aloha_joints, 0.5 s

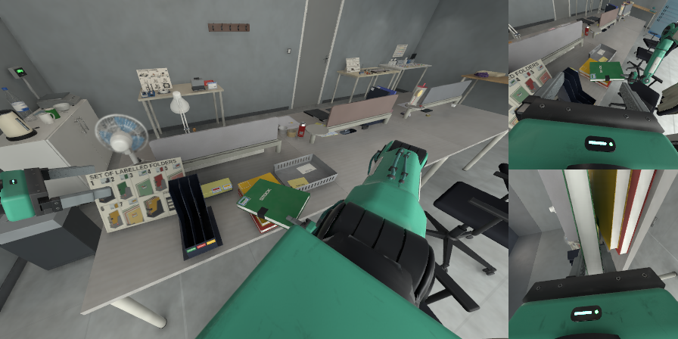R joints -2 85 -85 113 -83 -79 59, 296 -495 121, 98 -3 -17, -18 -2 -98, 28. L joints 89 40 -81 105 -52 37 -39, 576 -23 520, 4 -93 -36, -100 -5 2, 110. Torso joints 740. Base. Camera 112 -64 791, 52 -56 -64, -73 -68 0
[1.545, 0.706, -1.413, 1.832, -0.906, 0.641, -0.679, 1.00, -0.033, 1.479, -1.486, 1.976, -1.442, -1.385, 1.033, 0.25, 0.740, 0.000, 0.000, 0.000]

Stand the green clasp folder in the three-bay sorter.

[1.544, 0.707, -1.412, 1.832, -0.906, 0.642, -0.679, 1.00, -0.042, 1.554, -1.500, 1.766, -1.863, -1.308, 1.336, 0.16, 0.740, 0.000, 0.000, 0.000]
